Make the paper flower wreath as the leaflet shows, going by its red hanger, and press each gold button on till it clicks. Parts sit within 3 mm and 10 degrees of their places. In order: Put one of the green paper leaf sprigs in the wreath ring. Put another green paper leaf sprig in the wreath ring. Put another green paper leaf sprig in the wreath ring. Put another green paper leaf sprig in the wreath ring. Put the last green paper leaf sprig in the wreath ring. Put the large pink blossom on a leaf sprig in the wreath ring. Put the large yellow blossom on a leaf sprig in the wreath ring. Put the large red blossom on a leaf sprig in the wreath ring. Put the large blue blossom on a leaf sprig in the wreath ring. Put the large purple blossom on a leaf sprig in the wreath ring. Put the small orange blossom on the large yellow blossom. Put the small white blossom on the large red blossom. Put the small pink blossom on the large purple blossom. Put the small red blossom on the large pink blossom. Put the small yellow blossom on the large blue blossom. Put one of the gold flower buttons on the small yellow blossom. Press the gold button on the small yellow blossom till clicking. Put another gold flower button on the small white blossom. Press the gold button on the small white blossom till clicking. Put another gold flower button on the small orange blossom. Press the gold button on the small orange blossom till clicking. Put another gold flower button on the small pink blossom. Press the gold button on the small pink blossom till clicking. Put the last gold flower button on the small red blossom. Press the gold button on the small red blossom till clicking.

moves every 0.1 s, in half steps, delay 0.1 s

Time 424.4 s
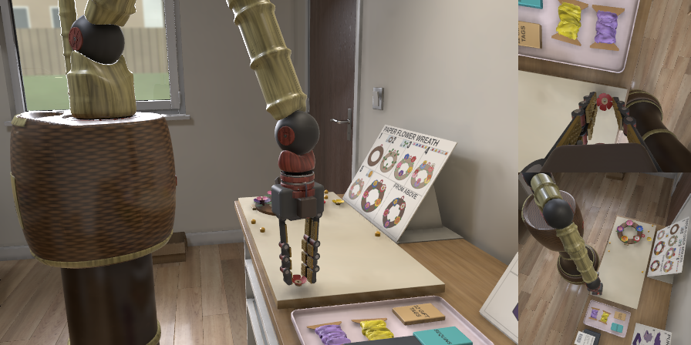C513 R517596447500600500407500463032e475435475

R496448565500490500500
R493474598502488501500
R494490610502488501500
R495496613500488500500
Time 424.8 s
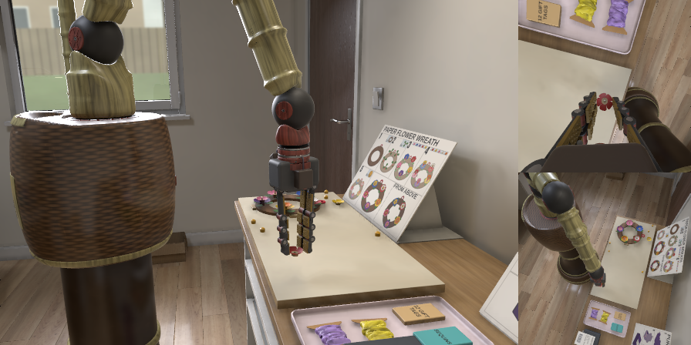C513 R517587463500600500411500455032e473425485

R493498612500486500500
R493496612502486501500
R493496612503488499500
R492498614503488499500
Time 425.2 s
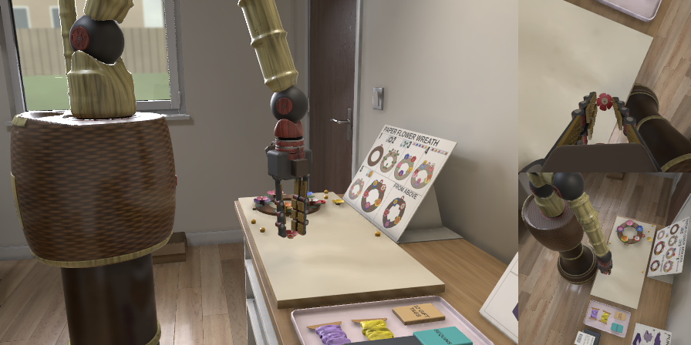C513 R516586487500600499415500447032e476421499

R493498615501488498500
R493498615500488500500
R495496613502488501500
R495496613503488499500
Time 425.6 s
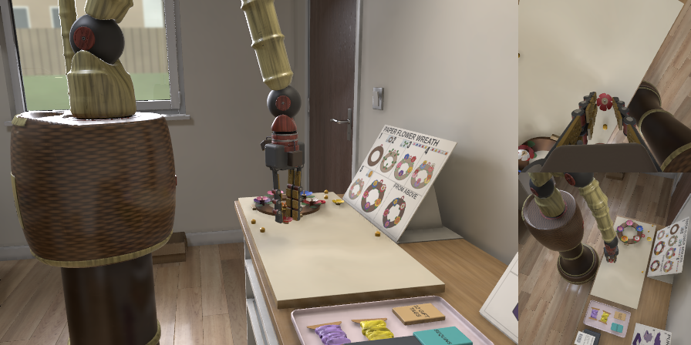C513 R515587511500600499420499440032e478419515

R495498613503488499500
R492498614503486499500
R492498614503486499500
R493498615502488501500
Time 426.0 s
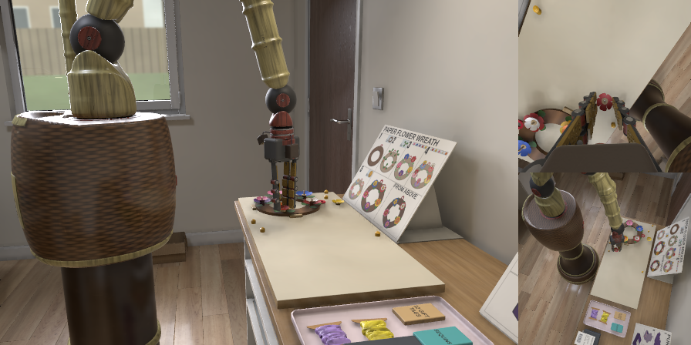C513 R514586535500600499427500432032e478419531

R493498615502488501500
R495498613503488499500
R495498613503488499500
R495496613503488499500
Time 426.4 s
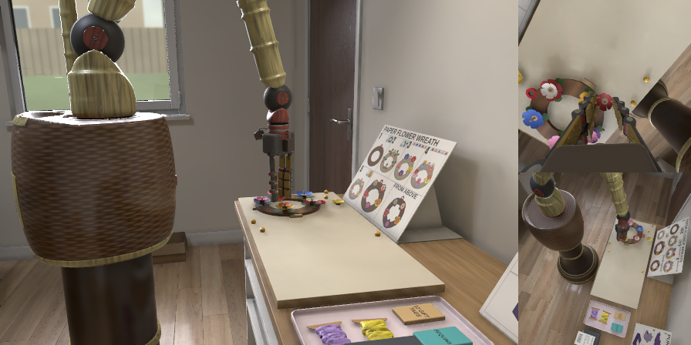C513 R513587557500600499432499426032e476419548

R495496613503488499500
R495498613502488501500
R497498613502488501500
R497498610503488499500
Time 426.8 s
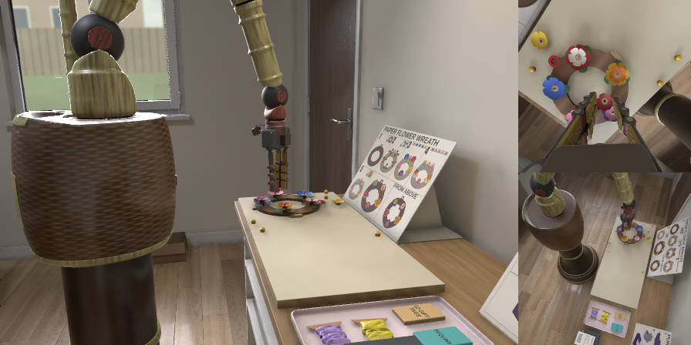C513 R512587584500600499440499420032e473421563

R496498600503488499500
R496504583502492501500
R498512555503496499500
R498516528
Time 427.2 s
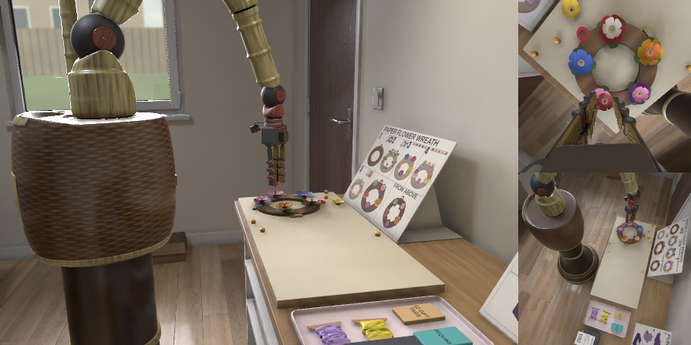C513 R511588604500600499446499416032e470425576

R500510507
hold
R499498497502500501500
hold
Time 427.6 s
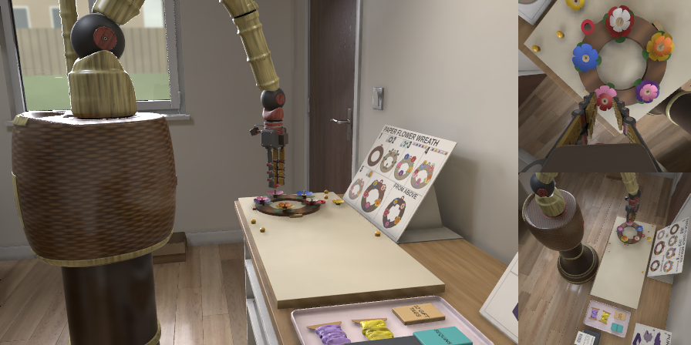C513 R511590607500600500447500416032e470427578

hold
hold
R499496497
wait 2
R501498496
R501500496
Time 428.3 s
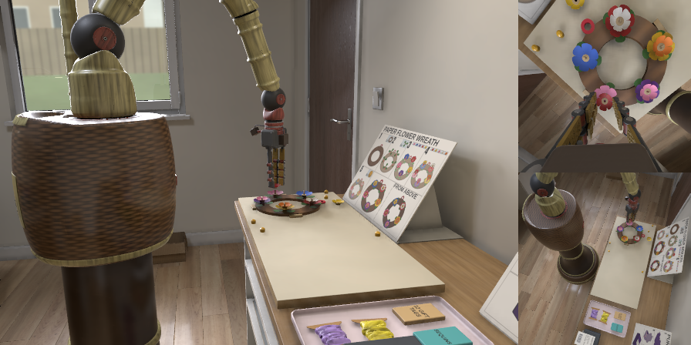C513 R511590607500600500447500415032e471428578

hold
R498500496
R498502496
R498506496
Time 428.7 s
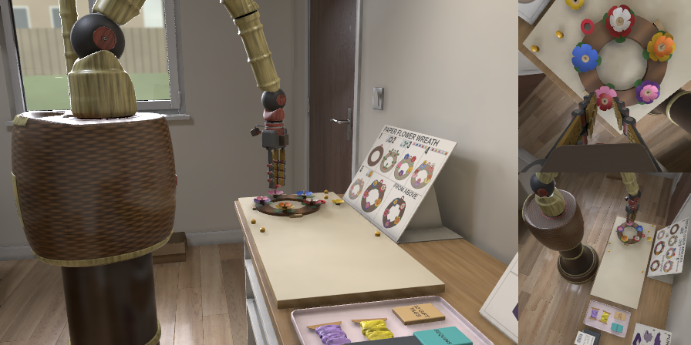C513 R511591606500600500447500416032e471428578

R499508497
R498510499
R498512499
R499510497500500500515
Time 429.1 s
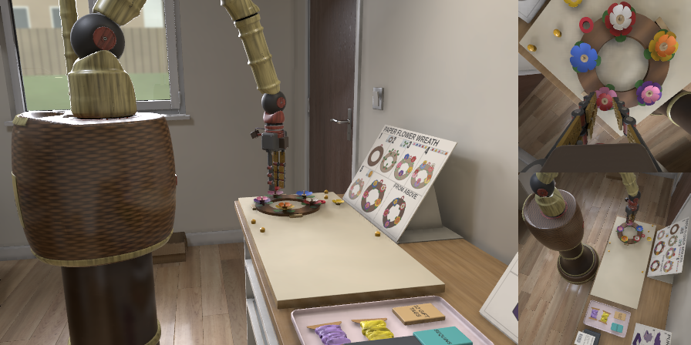C513 R511593606500600500447500416032e472430579

hold
hold
hold
hold
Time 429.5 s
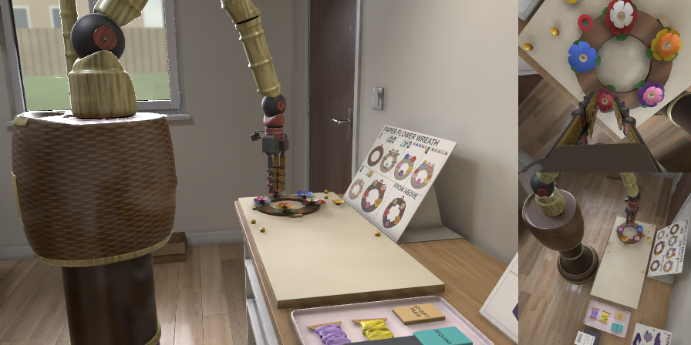C513 R511595606500600500447500416032e472431579

hold
hold
hold
hold
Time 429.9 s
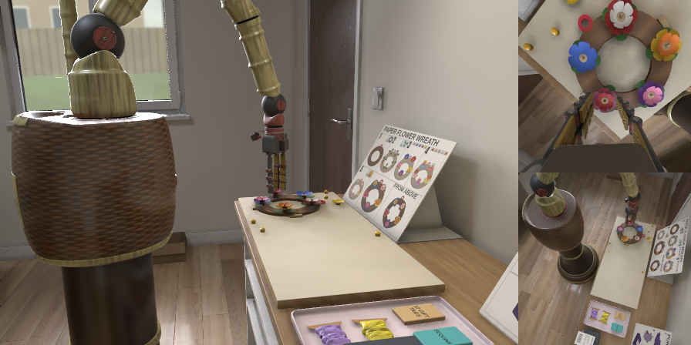C513 R511595606500600500447500416047e472431579

hold
R498492499
R499480497
R509470494501498498500
R537470485500494500500
R567478474500492500500
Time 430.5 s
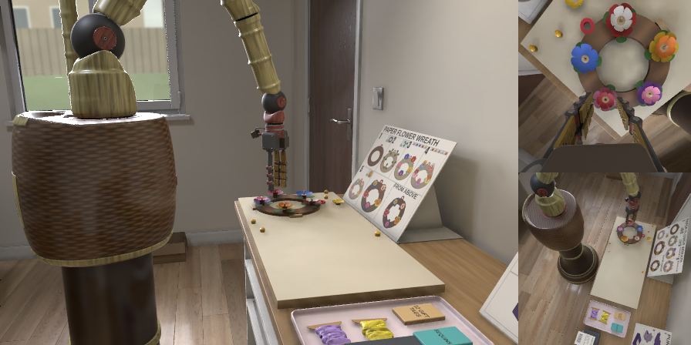C513 R512591606501600500447500415047e471429578

R589488467500490500500
R597496465500488500500
R600498465500488500500
R598496464500488500500
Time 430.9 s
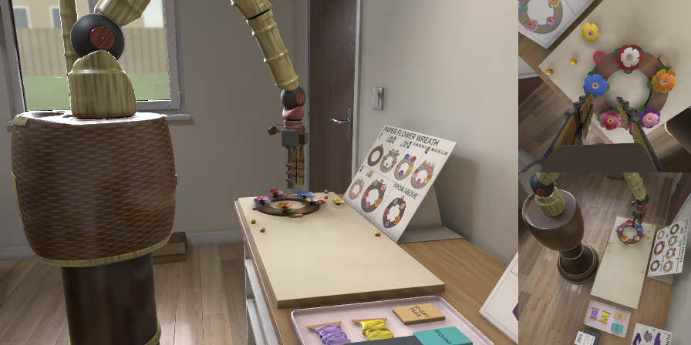C513 R530589600500600500454500411047e479432572

R598494464499488497500
R596498464499488497500
R589510467499488497500
R573522473501490498500
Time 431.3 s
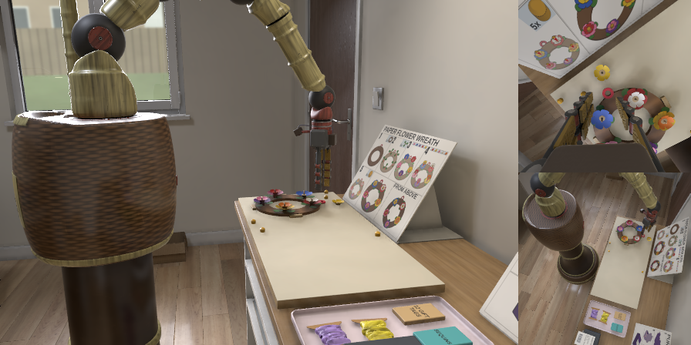C513 R551589593500600500462500408047e488439566

R543530484
R517530493499498497500
R502516497
R496502499
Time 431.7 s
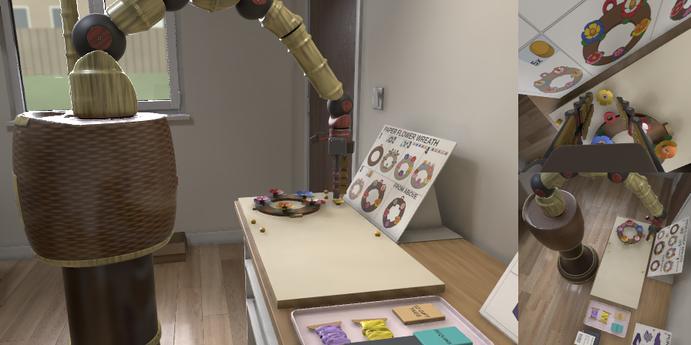C513 R562596589499600500466500406047e494449563

hold
R497498498500500500500
hold
hold
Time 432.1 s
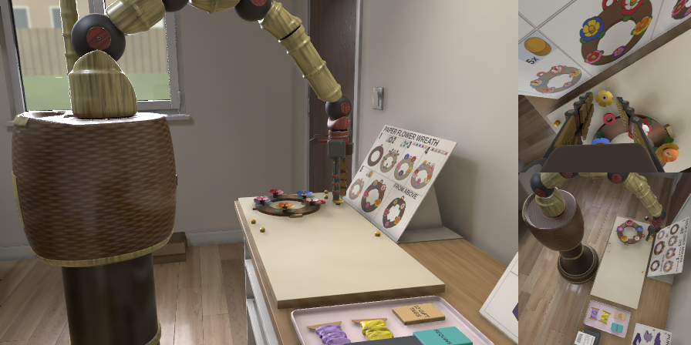C513 R562596589500600500466500406047e494450564

R498498499
R499504497500498500500
R501512498
R499516497
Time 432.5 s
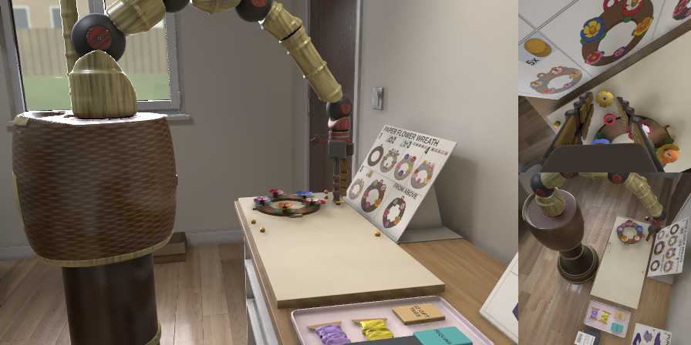C513 R562597589500600500467500406047e495450564

R498512499500500500484
R499504497
hold
hold
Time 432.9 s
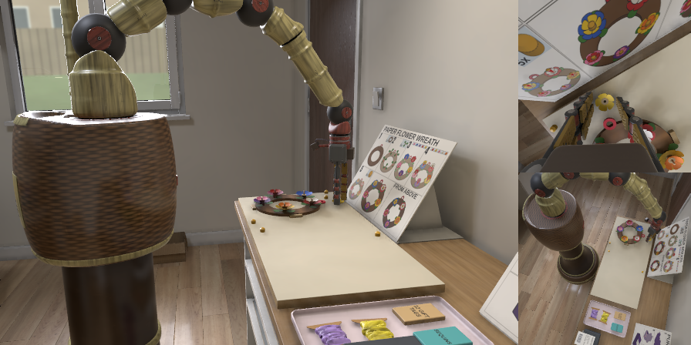C513 R563600589500600500467500406047e495453564

hold
hold
hold
hold
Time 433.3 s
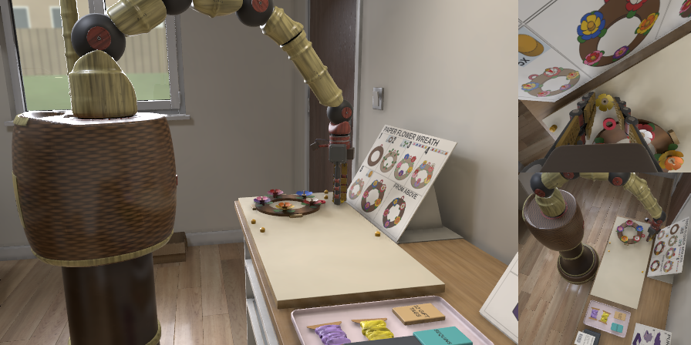C513 R563600589500600500467500406037e495453564

R498498499
hold
hold
hold
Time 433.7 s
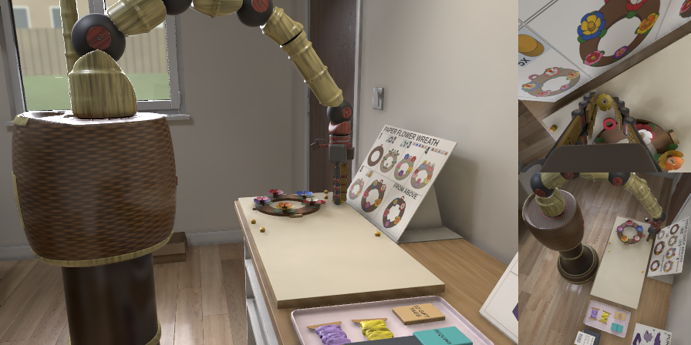C513 R563600589500600500467500406032e495453564

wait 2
R498496499
R498486499
R496470499
R494448501501506498500
R485436504501512498500
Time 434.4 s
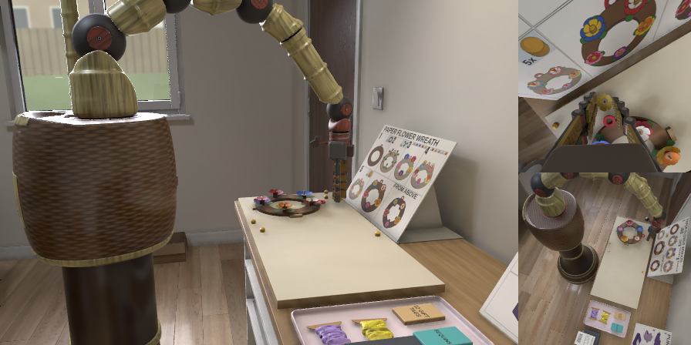C513 R562597589500600500467500406032e495451564

R459444518500516500500
R432462531499520502500
R417482539501522503500
R415494541502520501500
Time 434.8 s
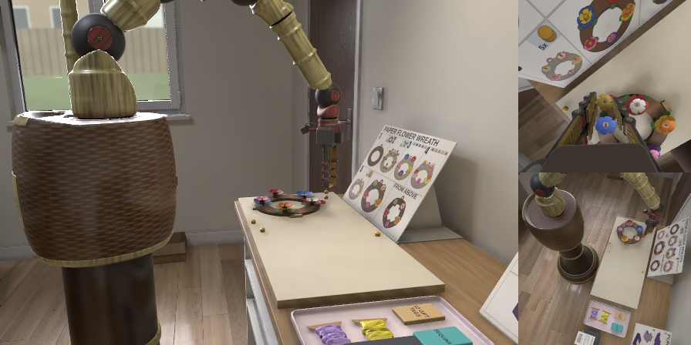C513 R554587593501600500457500410032e489439566

R422502536500516500500
R437506527500512500500
R460512516
R481514506501502503500
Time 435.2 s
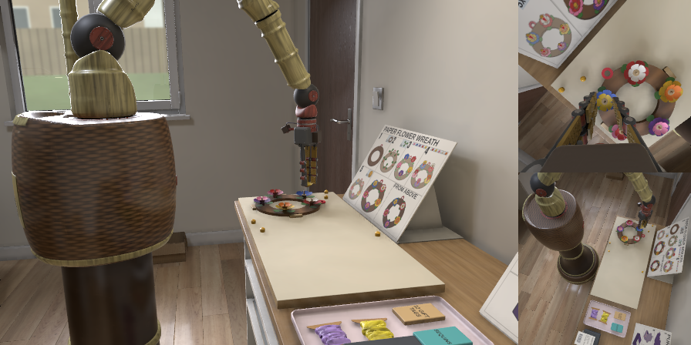C513 R537588602501600500445500416032e482434571

R493508500
R498502499
hold
hold
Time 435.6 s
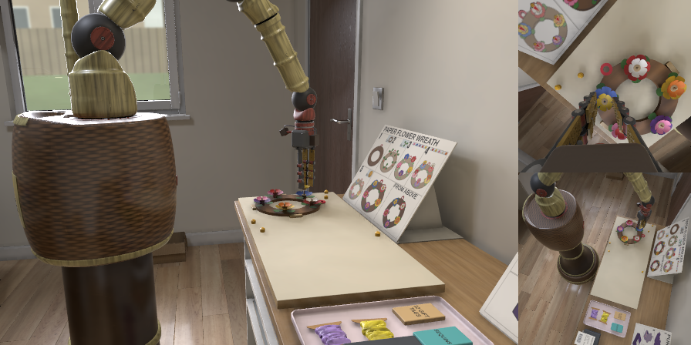C513 R536590602500600500445500417032e482435573

hold
hold
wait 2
R499498494
R499500494
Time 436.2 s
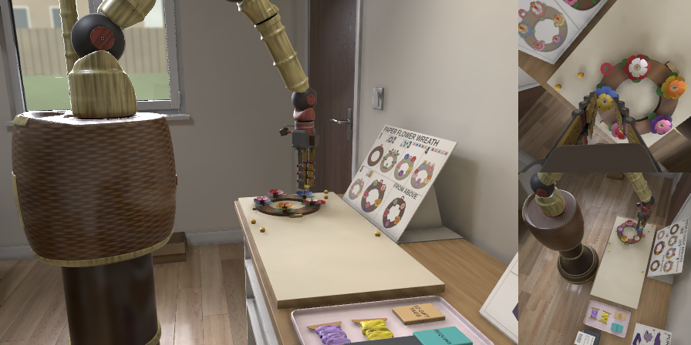C513 R536590602500600500445500417032e482435573

R498504496
R499506497
R499508497
R498508496
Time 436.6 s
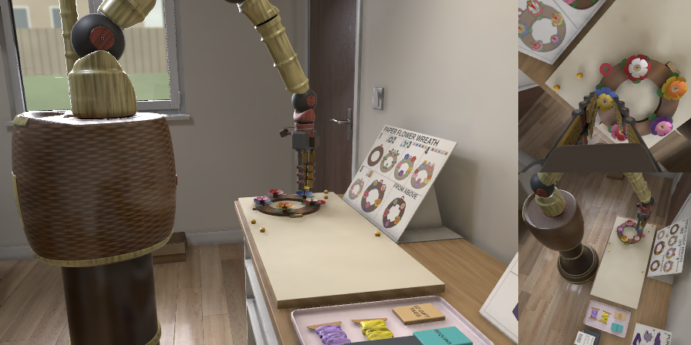C513 R536592602500600500445500417032e482436573

R497510498
R497508498500500500516
R497504498
hold
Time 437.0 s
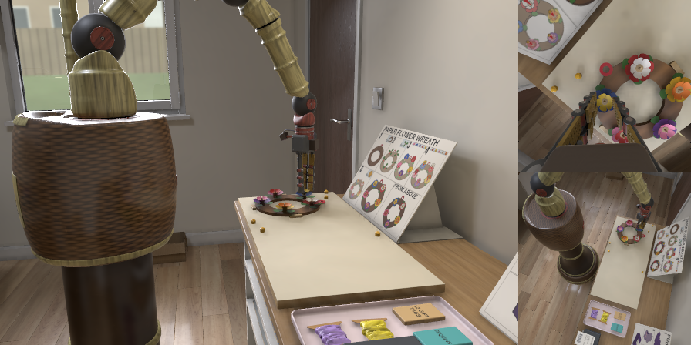C513 R536594602500600500445500417032e483438573

hold
R499496497
hold
hold
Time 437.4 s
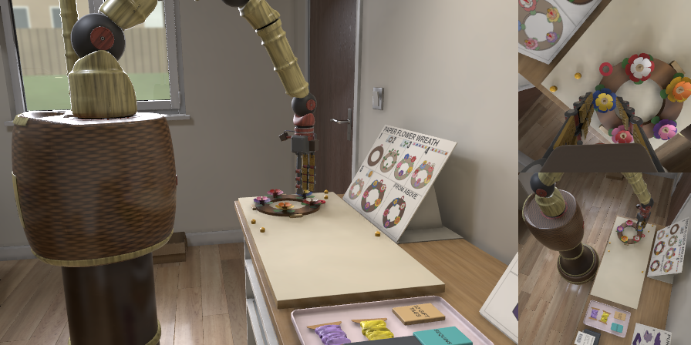C513 R536595602500600500445500417048e483439573

hold
R499492497
R499480497
R507470505501500498472
R528470527501502498500
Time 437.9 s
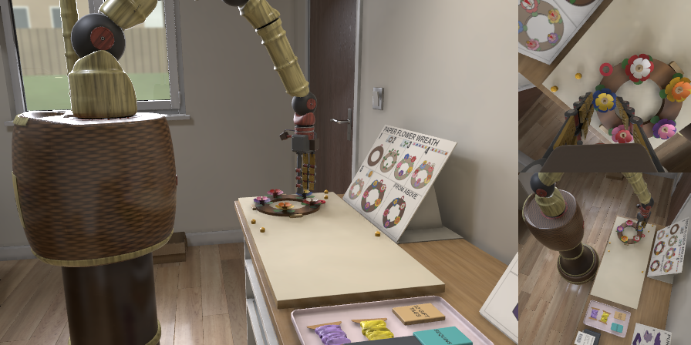C513 R536594602500600500445500417048e482437573

R551476550500504500500
R568488564
R573498567500504500500
R568510564501506498500
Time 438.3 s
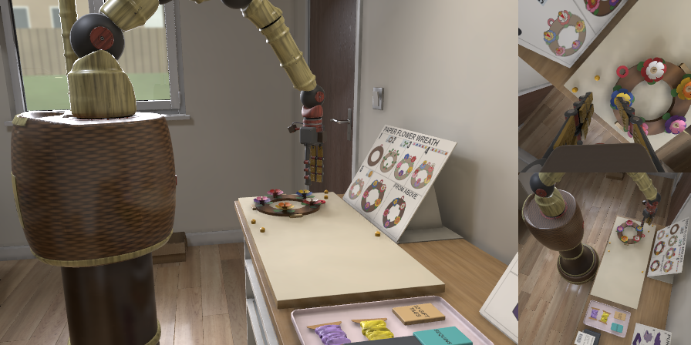C513 R546589612500600499443499418047e484441577

R554520552
R531528529503502499500
R512528511
R503516499
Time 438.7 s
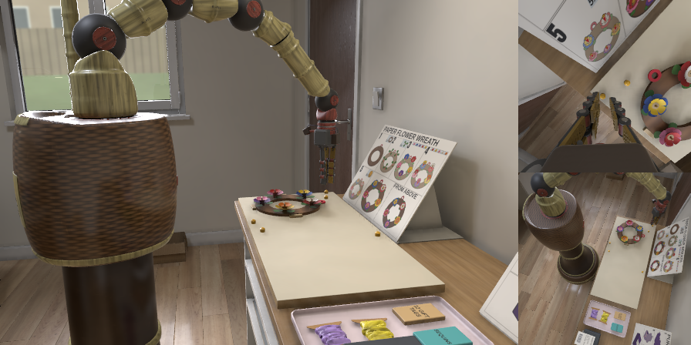C513 R557594623499600499441499419020e489455582

R498502496502500497500
hold
R497496498
hold
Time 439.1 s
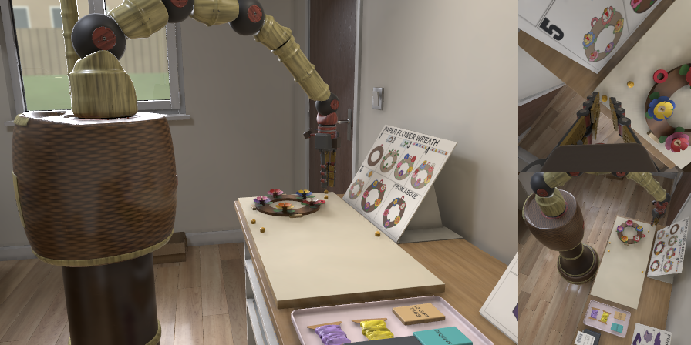C513 R558596623500600500441500420020e489457582

hold
R499498497
R499502497
R498508496
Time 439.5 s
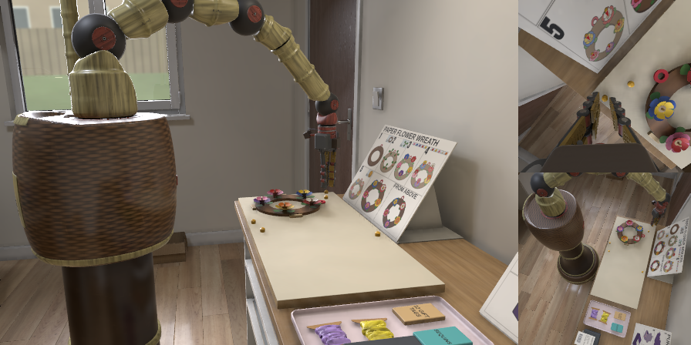C513 R558597624500600500441500419020e489457582

R498514496
R499516497
R498514499
R498508499500500500490
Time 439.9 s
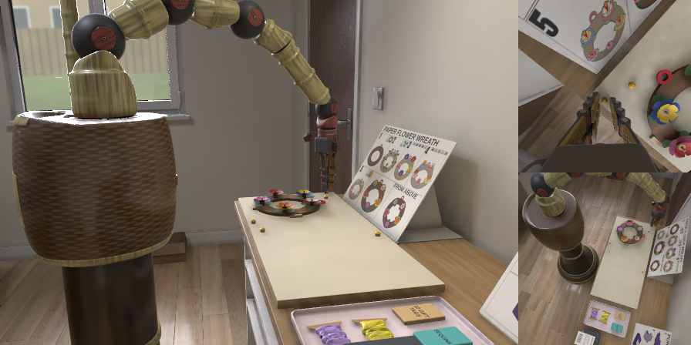C513 R558600623500600500441500419020e490460582

hold
R498498496
hold
hold
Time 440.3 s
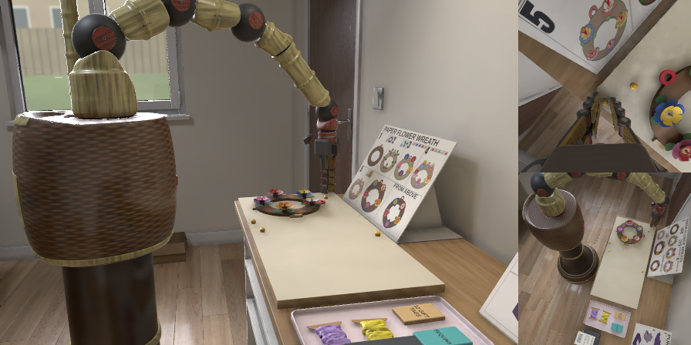C513 R558602624500600500441500419020e490462582

hold
hold
hold
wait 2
R497492498
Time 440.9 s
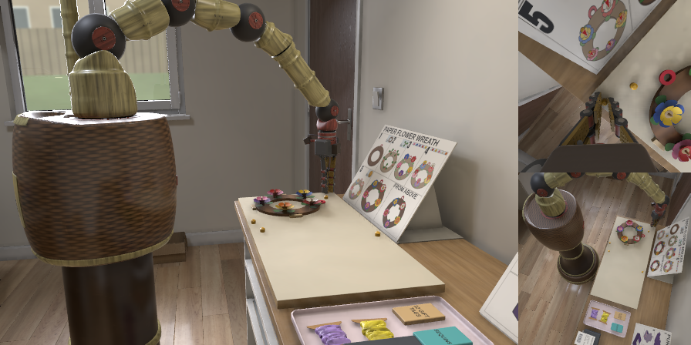C513 R558602623500600500441500419012e490462582

R497482498
R498468496
R496448495
R487438486
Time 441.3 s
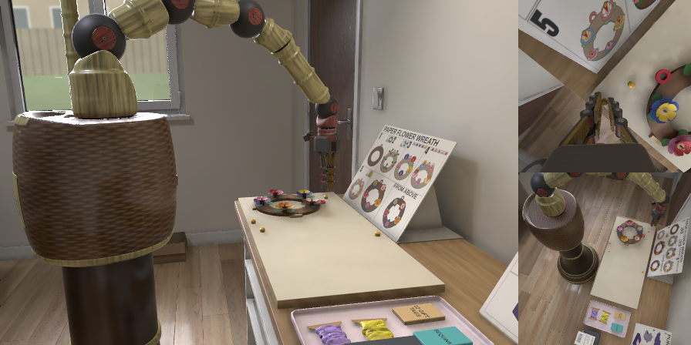C513 R558598623500600500441500419012e489459582

R465446463
R442464443
R430480432
R430494432
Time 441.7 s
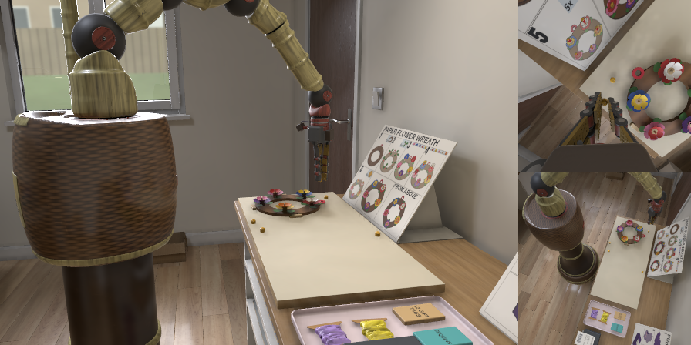C513 R549588615501600500441501419012e486444578

R436504438
R449508450
R467512467
R483514483
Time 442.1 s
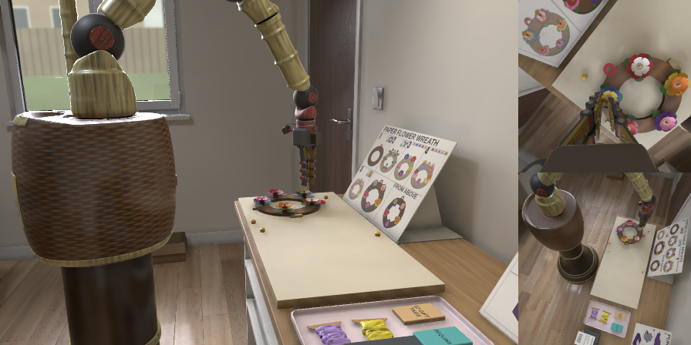C513 R537589603500600501441501420012e482435573

R493510493
R498502496
hold
hold
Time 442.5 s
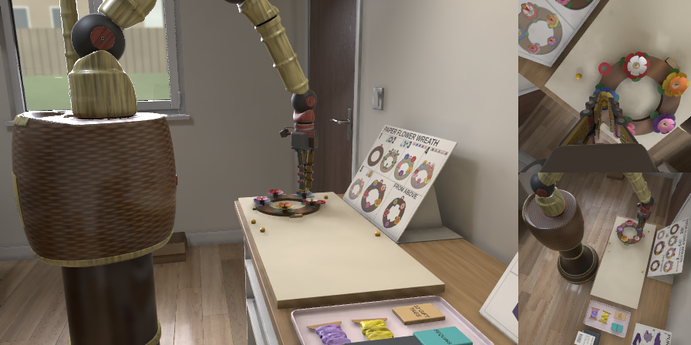C513 R536592602500600500441500419012e482436573

hold
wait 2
R499498497
R499500497
R498502496
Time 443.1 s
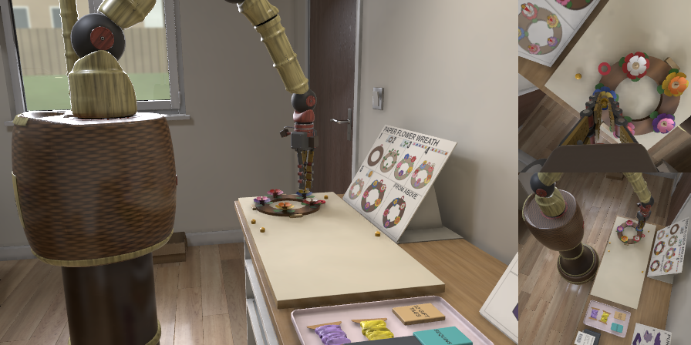C513 R535592602500600500441500419012e482436573

R498504496
R499504497
R499502497500500500508
R499500497
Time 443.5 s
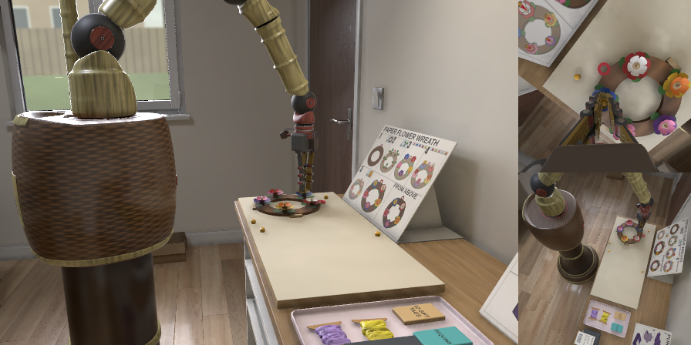C513 R535593602500600500441500419012e482437573

hold
hold
hold
hold
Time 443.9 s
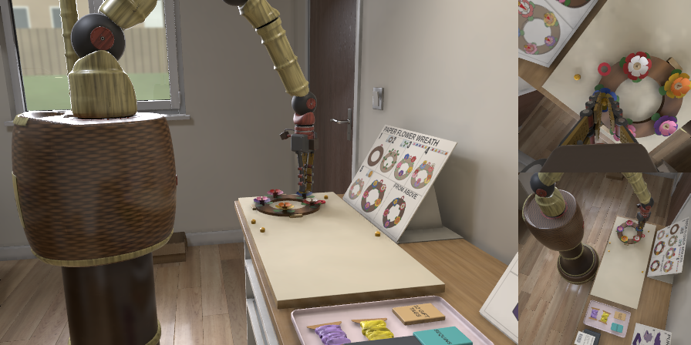C513 R536594602500600500441500419014e483438573

hold
hold
R498492499
R500486500501500498480
R500486500
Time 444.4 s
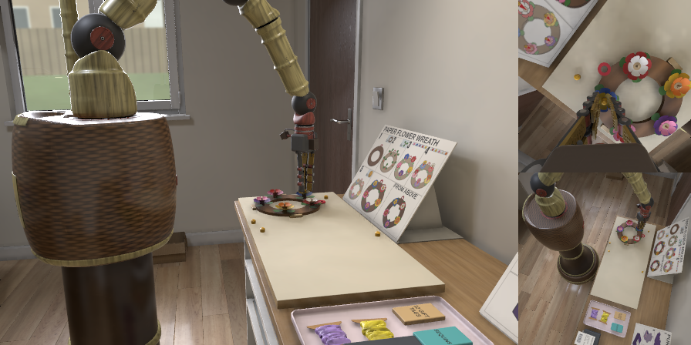C513 R536593602500600500441500419020e482437573

R498492499500500500500
hold
hold
hold
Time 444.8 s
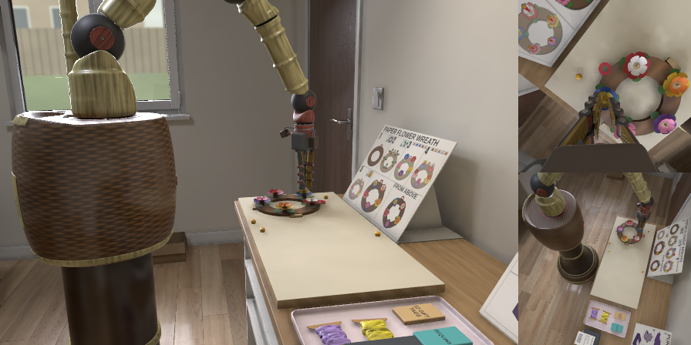C513 R536592602500600500441500420012e482436573

hold
hold
hold
R501500498
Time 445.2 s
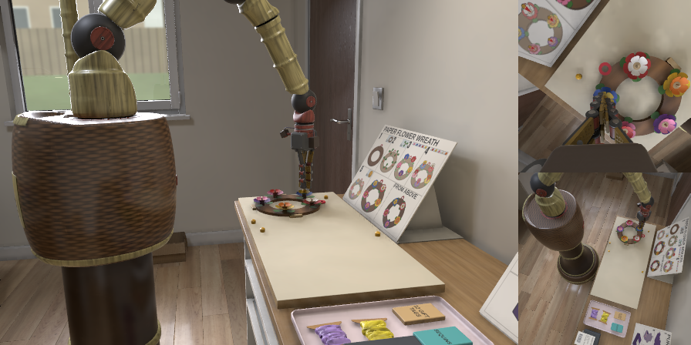C513 R536592602500600500441500419000e482436573

R502504501
R500504500
R498504499
R499506497
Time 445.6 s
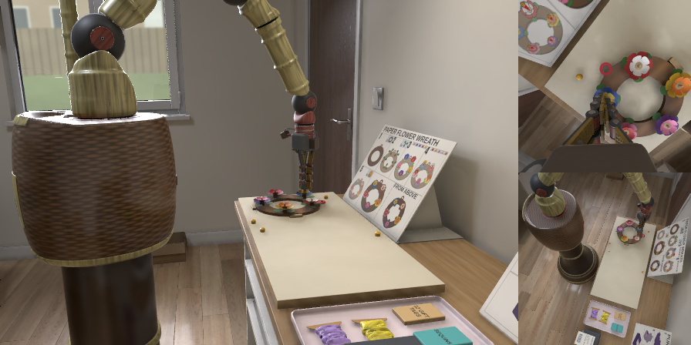C513 R536593603500600500441500420000e482437573

R498510496
hold
hold
hold
